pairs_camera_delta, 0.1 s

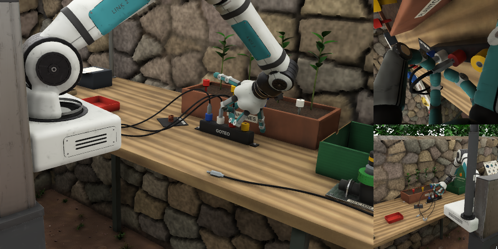R 138 -44 1326, -46 35 81, -61 55 -58, 14, tips 0 -15 133, 113 -37 129, 12 18 133, -5 7 133, -113 -37 129. Base. Camera 476, 4 -94 -33

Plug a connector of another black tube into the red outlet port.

position x=+0 y=+0 z=+1 rotation rx=+0.1 ry=+0.0 rz=+0.0 grip=-10 thumb thumb_x=+0 thumb_y=+8 thumb_z=-5 index index_x=-4 index_y=+2 index_z=+4 middle middle_x=-3 middle_y=-6 middle_z=-4 ring ring_x=+2 ring_y=-3 ring_z=-5 little little_x=+5 little_y=+1 little_z=+5 | base forward=+0 left=+0 turn_left=+0.0
